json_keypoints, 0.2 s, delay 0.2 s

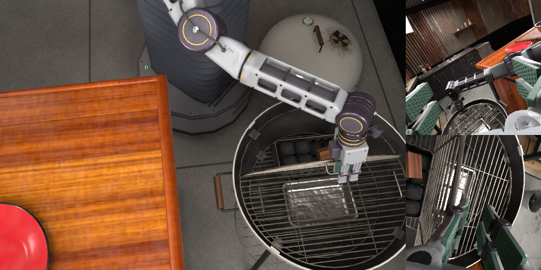R 822 -351 912, 29 -11 -95, 67 -68 29, 22. L 414 -25 1314, 33 -94 -7, -94 -31 -15, 112. Camera 749 -850 1927, -26 31 -91, 78 62 -1
{"right": {"points": [787.0, -337.4, 1025.9, 808.4, -336.3, 906.0, 836.4, -364.8, 918.0]}, "left": {"points": [374.7, 87.6, 1323.1, 352.0, -46.2, 1304.6, 475.8, -4.8, 1324.3]}}

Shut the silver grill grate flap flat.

{"right": {"points": [776.9, -327.3, 1032.8, 786.3, -312.8, 912.3, 815.2, -342.5, 918.2]}, "left": {"points": [374.9, 87.8, 1323.0, 352.2, -46.0, 1304.6, 476.0, -4.6, 1324.4]}}
